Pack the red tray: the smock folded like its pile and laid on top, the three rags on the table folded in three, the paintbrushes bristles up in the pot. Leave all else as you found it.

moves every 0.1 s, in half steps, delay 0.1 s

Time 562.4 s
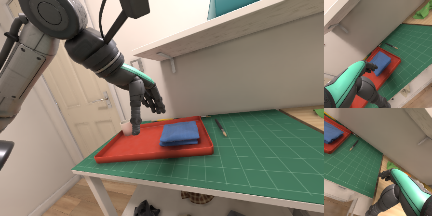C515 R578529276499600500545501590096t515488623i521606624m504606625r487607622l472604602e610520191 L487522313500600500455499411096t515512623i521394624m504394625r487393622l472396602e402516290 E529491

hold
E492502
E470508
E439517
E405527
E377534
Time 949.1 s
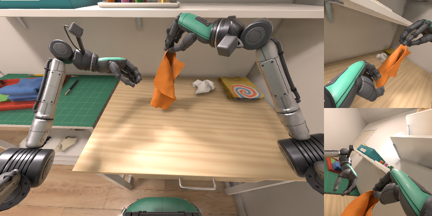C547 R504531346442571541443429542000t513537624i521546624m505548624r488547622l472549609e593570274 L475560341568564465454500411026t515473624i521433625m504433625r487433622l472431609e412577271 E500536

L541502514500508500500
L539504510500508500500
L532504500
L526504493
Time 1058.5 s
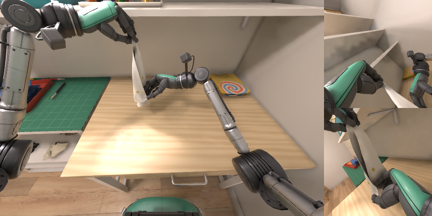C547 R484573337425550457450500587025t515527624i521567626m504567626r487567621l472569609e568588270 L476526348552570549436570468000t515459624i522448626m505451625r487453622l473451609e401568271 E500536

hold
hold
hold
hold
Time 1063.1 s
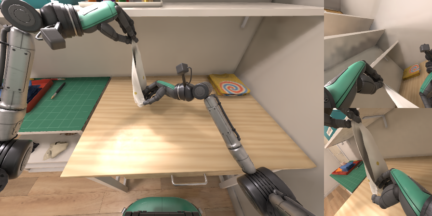C547 R481575331417550475471500596025t515527624i521567626m504567626r487567621l472569609e570595260 L476526348552570549436570468000t515459624i522448626m505451625r487453622l473451609e401568271 E500536

R486502501
R486502499
R492500498
hold
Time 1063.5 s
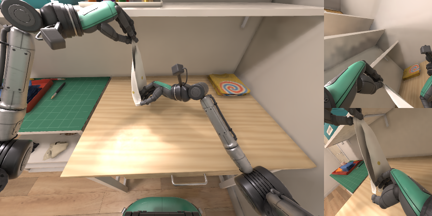C547 R479575331417550475471500596025t515527624i521567626m504567626r487567621l472569609e569595260 L476526348552570549436570468000t515459624i522448626m505451625r487453622l473451609e401568271 E500536

hold
hold
hold
hold
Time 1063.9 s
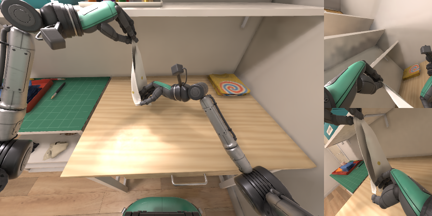C547 R479575331417550475471500596025t515527624i521567626m504567626r487567621l472569609e569595260 L476526348552570549436570468000t515459624i522448626m505451625r487453622l473451609e401568271 E500536

hold
hold
hold
hold
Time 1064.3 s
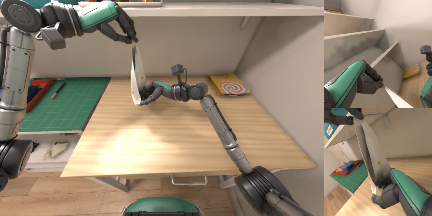C547 R479575331417550475471500596025t515527624i521567626m504567626r487567621l472569609e569595260 L476526348552570549436570468000t515459624i522448626m505451625r487453622l473451609e401568271 E500536

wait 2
R500502508
R501504516
R503504520
R503504520
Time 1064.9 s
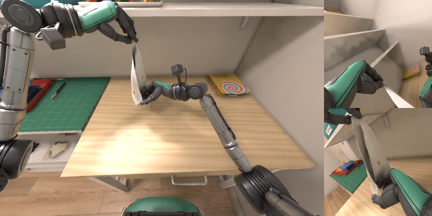C547 R479576332417550475471500596025t515527624i521567626m504567626r487567621l472569609e569595261 L476526348552570549436570468000t515459624i522448626m505451625r487453622l473451609e401568271 E500536

R503502512
hold
hold
hold
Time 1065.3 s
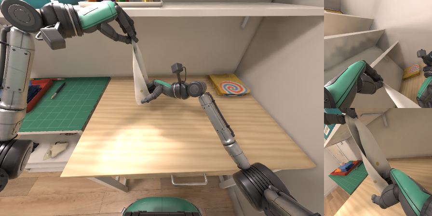C547 R479576335417550475471500596025t515527624i521567626m504567626r487567621l472569609e568594262 L476526348552570549436570468000t515459624i522448626m505451625r487453622l473451609e401568271 E500536

hold
hold
hold
hold
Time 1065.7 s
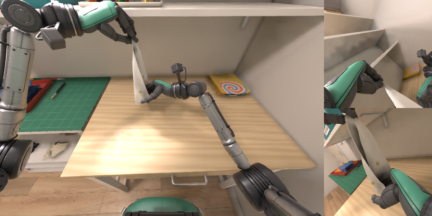C547 R479577335417550475471500596025t515527624i521567626m504567626r487567621l472569609e568594262 L476526348552570549436570468000t515459624i522448626m505451625r487453622l473451609e401568271 E500536

hold
hold
hold
hold
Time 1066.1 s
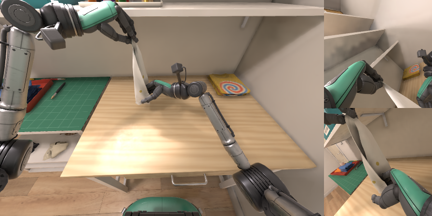C547 R479577335417550475471500596025t515527624i521567626m504567626r487567621l472569609e568594262 L476526348552570549436570468000t515459624i522448626m505451625r487453622l473451609e401568271 E500536

hold
hold
hold
hold
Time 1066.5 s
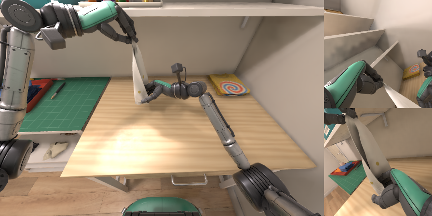C547 R479577335417550475471500596025t515527624i521567626m504567626r487567621l472569609e568594262 L476526348552570549436570468000t515459624i522448626m505451625r487453622l473451609e401568271 E500536

hold
hold
hold
hold
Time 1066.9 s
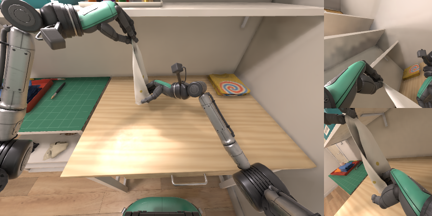C547 R479577335417550475471500596025t515527624i521567626m504567626r487567621l472569609e568594262 L476526348552570549436570468000t515459624i522448626m505451625r487453622l473451609e401568271 E500536

hold
hold
hold
hold
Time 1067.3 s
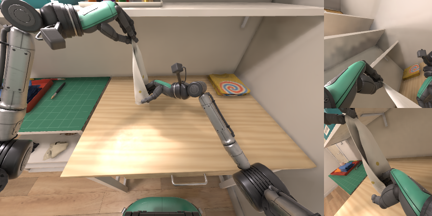C547 R479577335417550475471500596025t515527624i521567626m504567626r487567621l472569609e568594262 L476526348552570549436570468000t515459624i522448626m505451625r487453622l473451609e401568271 E500536

hold
hold
R506494502
R512490505
R516488507
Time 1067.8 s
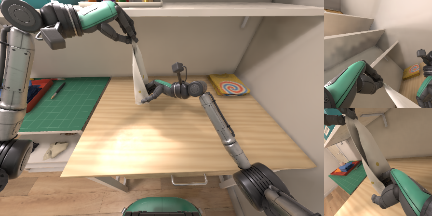C547 R480576336417550475471500596025t515527624i521567626m504567626r487567621l472569609e569593263 L476526348552570549436570468000t515459624i522448626m505451625r487453622l473451609e401568271 E500536

R516490507
R510494503
hold
hold
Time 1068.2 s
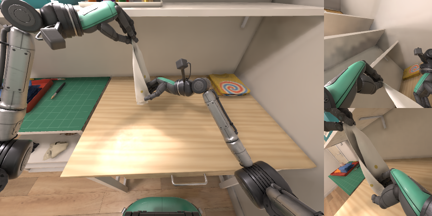C547 R482574337417550475471500596025t515527624i521567626m504567626r487567621l472569609e569593263 L476526348552570549436570468000t515459624i522448626m505451625r487453622l473451609e401568271 E500536

hold
hold
hold
hold
hold
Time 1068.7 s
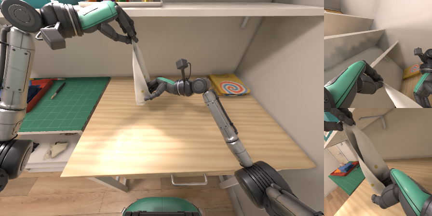C547 R482574337417550475471500596025t515527624i521567626m504567626r487567621l472569609e570593263 L476526348552570549436570468000t515459624i522448626m505451625r487453622l473451609e401568271 E500536

hold
hold
hold
hold
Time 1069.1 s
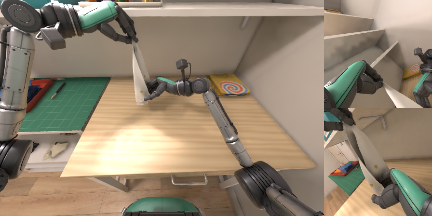C547 R482574337417550475471500596025t515527624i521567626m504567626r487567621l472569609e569593263 L476526348552570549436570468000t515459624i522448626m505451625r487453622l473451609e401568271 E500536

hold
hold
hold
hold
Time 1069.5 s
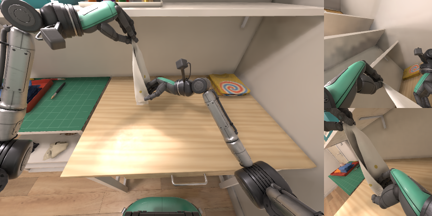C547 R482574337417550475471500596025t515527624i521567626m504567626r487567621l472569609e569593263 L476526348552570549436570468000t515459624i522448626m505451625r487453622l473451609e401568271 E500536

hold
hold
hold
hold
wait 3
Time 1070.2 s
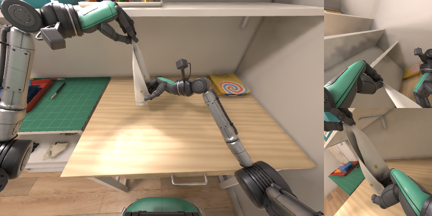C547 R482574337417550475471500596025t515527624i521567626m504567626r487567621l472569609e569593263 L476526348552570549436570468000t515459624i522448626m505451625r487453622l473451609e401568271 E500536

hold
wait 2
Rt500503500i500496500m500497500r500498500l500498500
Rt500505500i500493500m500495500r500495500l500495500
Rt500505500m500495500
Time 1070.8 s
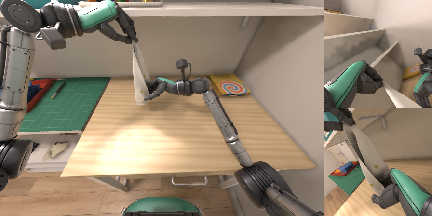C547 R482574337417550475471500596022t515528624i521565626m504565626r487566621l472568609e569593263 L476526348552570549436570468000t515459624i522448626m505451625r487453622l473451609e401568271 E500536

Rt500505500i500493500m500494500r500495500l500495500
Rt500504500i500493500m500494500r500495500l500495500
Rt500504500i500493500m500494500r500495500l500495500
Rt500504500i500493499m500494500r500495500l500495500
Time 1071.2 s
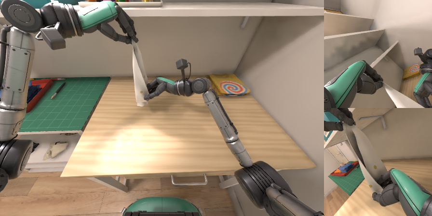C547 R482574337417550475471500596010t515534624i521557626m504559626r487561622l472562609e569593263 L476526348552570549436570468000t515459624i522448626m505451625r487453622l473451609e401568271 E500536

Rt500505500i500493499m500494500r500495500l500495500
Rt500505500i500494499m500494500r500495500l500495500
Rt500505500i500495499m500494500r500495500l501495500
Rt500507499m500495499r500495500l501495500
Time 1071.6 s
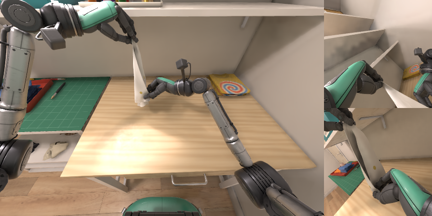C547 R482574337417550475471500596000t515537625i521551626m504552626r487554622l472556609e569593263 L476526348552570549436570468000t515459624i522448626m505451625r487453622l473451609e401568271 E500536

Rt501509497i499495498m500498498r500494500l500495500
Rt502521492i498488495m500495497
Rt503531486i497482492m501492495l500498500
Rt504534483i498480490m501491495
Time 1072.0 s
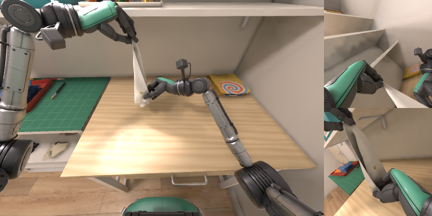C547 R482574337417550475471500596000t515538625i521551626m504549625r487548622l472550609e569593263 L476526348552570549436570468000t515459624i522448626m505451625r487453622l473451609e401568271 E500536

Rt504533484i497480491
hold
hold
hold
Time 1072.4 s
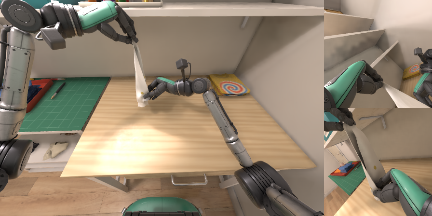C547 R482574337417550475471500596000t515540625i522550625m505548625r487547622l472549609e569593263 L476526348552570549436570468000t515459624i522448626m505451625r487453622l473451609e401568271 E500536

hold
hold
hold
hold
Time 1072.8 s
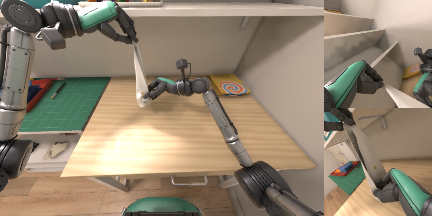C547 R482574337417550475471500596000t515540625i522550625m505548625r487547622l472549609e569593263 L476526348552570549436570468000t515459624i522448626m505451625r487453622l473451609e401568271 E500536

hold
hold
hold
hold
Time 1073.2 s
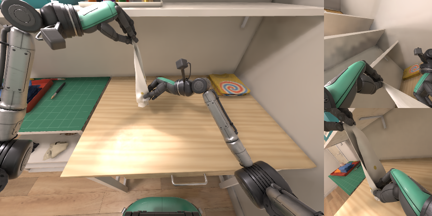C547 R482574337417550475471500596000t515540625i522550625m505548625r487547622l472549609e569593263 L476526348552570549436570468000t515459624i522448626m505451625r487453622l473451609e401568271 E500536

hold
hold
hold
hold
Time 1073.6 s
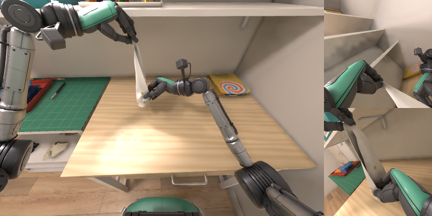C547 R482574337417550475471500596000t515540625i522550625m505548625r487547622l472549609e569593263 L476526348552570549436570468000t515459624i522448626m505451625r487453622l473451609e401568271 E500536

hold
hold
hold
hold
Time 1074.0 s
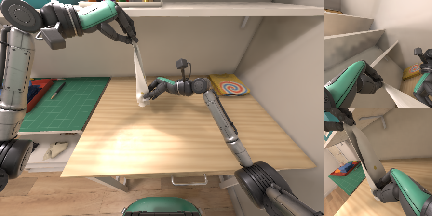C547 R482574337417550475471500596000t515540625i522550625m505548625r487547622l472549609e569593263 L476526348552570549436570468000t515459624i522448626m505451625r487453622l473451609e401568271 E500536

hold
hold
hold
hold
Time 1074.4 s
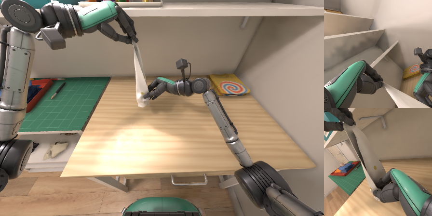C547 R482574337417550475471500596000t515540625i522550625m505548625r487547622l472549609e569593263 L476526348552570549436570468000t515459624i522448626m505451625r487453622l473451609e401568271 E500536

hold
hold
hold
hold
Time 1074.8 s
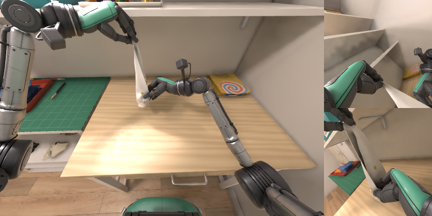C547 R482574337417550475471500596000t515540625i522550625m505548625r487547622l472549609e569593263 L476526348552570549436570468000t515459624i522448626m505451625r487453622l473451609e401568271 E500536

hold
hold
hold
R510488499509504490500 L490498497500492502500
R520476499519508481500 L482498495498482502500
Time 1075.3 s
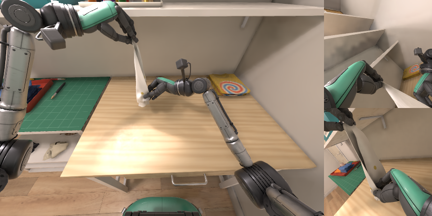C547 R483574337418553477472498596000t515540625i522550625m505548625r487547622l472549609e570592263 L475526348551571550436569467000t515459624i522448626m505451625r487453622l473451609e401568270 E500536

R524470497523508477500 L480496493498478500500
R524472495523508475500 L482498493500478500500
R524470497523510475500 L480500493500478500500
R524470499523510477500 L480502493498478500500
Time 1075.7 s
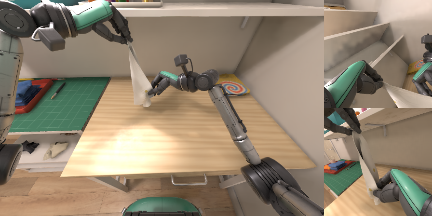C547 R488569337426567491476487596000t515540625i522550625m505548625r487547622l472549609e574590265 L471526347543571556441569458000t515459624i522448626m505451625r487453622l473451609e397568268 E500536

R524468499523510477500 L480504493498480500500
R524466499523510475500 L478506493498478502500
R524466499523508475500 L478506493498478502500
R522464499523508475500 L480508491498478500500
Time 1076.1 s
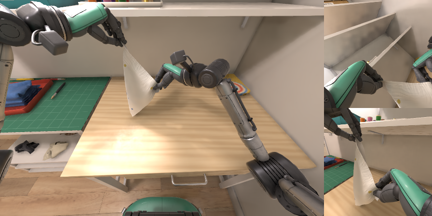C547 R493563338439578509480474594000t515541625i522550625m505548625r487547622l472549609e578587268 L466527346533572561448568448000t515458624i522448626m505451625r487453622l473451609e394568264 E500536

R522464499523510477500 L482510491498478500500
R522462501523510477500 L482510491500478502500
R518460501521510475500 L484512491500478502500
R516460501521510475500 L486514493498478500500
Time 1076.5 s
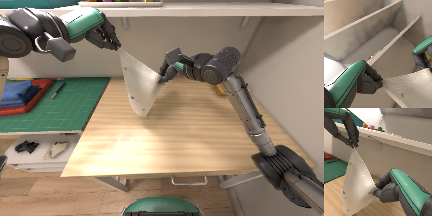C547 R499555339453584527481461590000t515541624i522550626m505548625r487547622l472549609e581582271 L462529344523572565457568440000t515458624i522448626m505451625r487453622l473451609e393569261 E500536

R516462501523510475500 L486514493498478500500
R514462501523508475500 L488514491498480500500
R512462501523508477500 L492514490498480502500
R510462501523510477500 L494512492498478502500
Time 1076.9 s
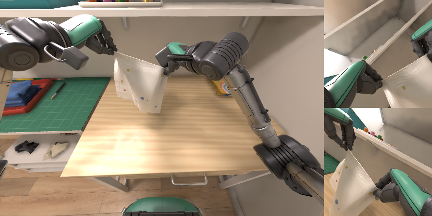C547 R503547341471585544479449583000t514541624i522550626m505548625r487547622l472549609e582577276 L459532342513573567467567433000t515458624i522448626m505451625r487453622l473451609e392570259 E500536

R508464500523510477500 L496510492498478500500
R506464502523510475500 L496512492498478500500
R506466502523510475500 L495512490498478502500
R506468500521508477500 L496510492500480502500
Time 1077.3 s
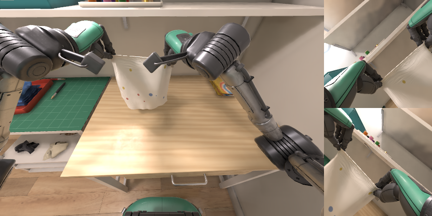C547 R505540342488579560475439575000t514541624i522550625m505548625r487547622l472549609e582571280 L457535340502574567478566428000t515456624i522449626m505451625r487453622l473451609e394571260 E500536

R504480500513504485500 L498506494500488500500
R502492500506502496500 L500502498
R500498500 L500498500500498500500
hold
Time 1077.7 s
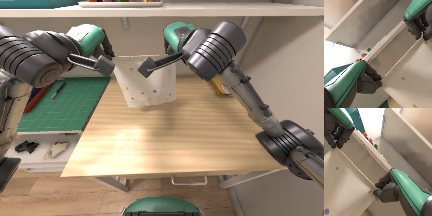C547 R506536342496574567472435571000t514541624i522550625m505548625r487547622l472549609e582568282 L457536339497574567483566427000t515456624i522449626m505451625r487453622l473451609e396572262 E500536

L500500500
hold
hold
hold
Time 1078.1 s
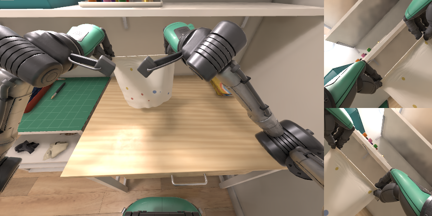C547 R506536342496574567472435571000t514541624i522550625m505548625r487547622l472549609e581568282 L457536339496574567483566427000t515456624i522449626m505451625r487453622l473451609e396572262 E500536

hold
hold
hold
hold
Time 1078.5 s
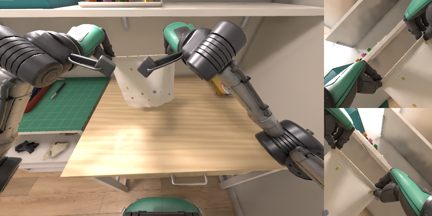C547 R506536342496574567472435571000t514541624i522550625m505548625r487547622l472549609e581568282 L457536339496574567483566427000t515456624i522449626m505451625r487453622l473451609e396572262 E500536

hold
hold
hold
hold
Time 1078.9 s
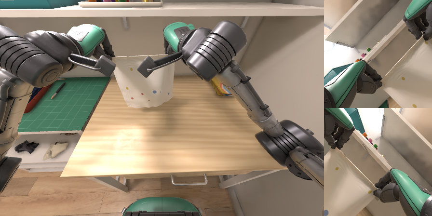C547 R506536342496574567472435571000t514541624i522550625m505548625r487547622l472549609e581568282 L457536339496574567483566427000t515456624i522449626m505451625r487453622l473451609e396572262 E500536

hold
hold
hold
hold
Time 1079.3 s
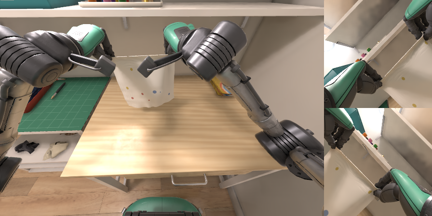C547 R506536342496574567472435571000t514541624i522550625m505548625r487547622l472549609e581568282 L457536339496574567483566427000t515456624i522449626m505451625r487453622l473451609e396572262 E500536

hold
hold
hold
hold
R520504499494504502500 L518502503492502500500
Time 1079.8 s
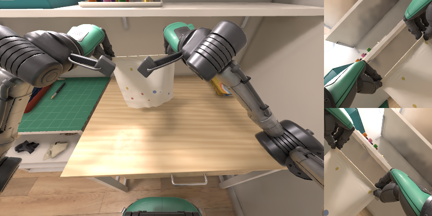C547 R506536342496574567472435571000t514541624i522550625m505548625r487547622l472549609e581568282 L457536339496574567483566427000t515456624i522449626m505451625r487453622l473451609e396572262 E500536

R538506500486508505500e516494495 L538506504486504503500
R548508500482512505500 L548506506484506503500
R548508500482512505500 L548508504484506503500
R546508500484510507500 L546508504484506501500
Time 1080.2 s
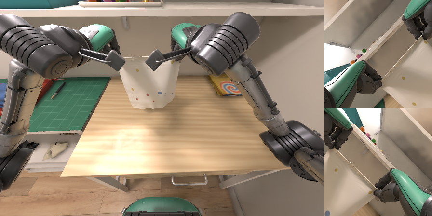C547 R512537342498579561477440577000t514541624i522550626m505548625r487547622l472549609e584567281 L463537340497579561481560422000t515456624i522449626m505451625r487453622l473451609e401571269 E500536

R546508500484510507500 L546506504484506501500
R546508500482512505500 L546506504482506501500
R542506500484512505500 L544506504484504503500
R526502499490508503500 L526504503490502503500
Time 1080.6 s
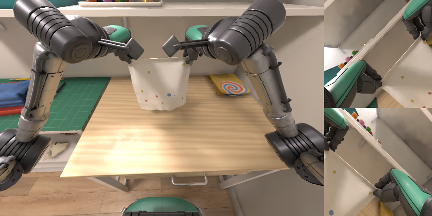C547 R523540342499587550487451586000t515541624i522550626m505548625r487547622l472549609e587567280 L474539342500587549477548415000t515456624i522449626m505451625r487453622l473451609e412568279 E500536

hold
R500498498 L500500498
hold
R500500500
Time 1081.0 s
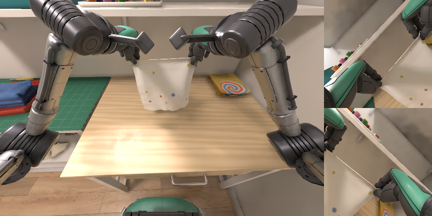C547 R525540342500588547489453588000t515541624i522550626m505548625r487547622l472549609e587567280 L476540342499588547476545414000t514456624i522449626m505451625r487453622l473451609e413567280 E500536

B500501500
B499507501
B496517503
L494498498500500498500 B494529505
